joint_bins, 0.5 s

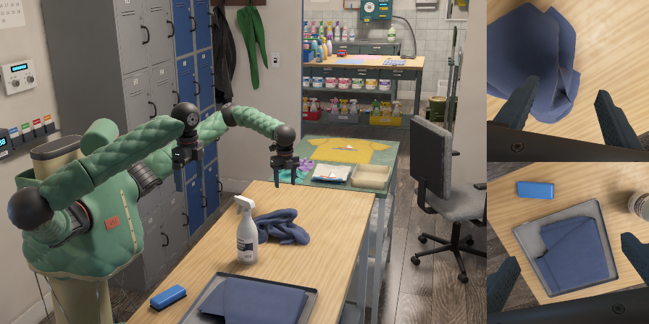R joints 132 43 -93 102 -54 108 -116, 629 -173 1254, 0 0 -100, 0 100 0, 110. L joints 136 58 -123 105 113 -92 -3, 714 391 1041, 0 1 -100, 69 72 0, 62. Torso joints 461. Base. Camera 1472 -1411 1861, -44 83 -35, 89 46 -3

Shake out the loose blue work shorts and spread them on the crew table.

128 128 128 128 128 128 128 255 109 99 138 119 131 143 93 144 127 128 128 128
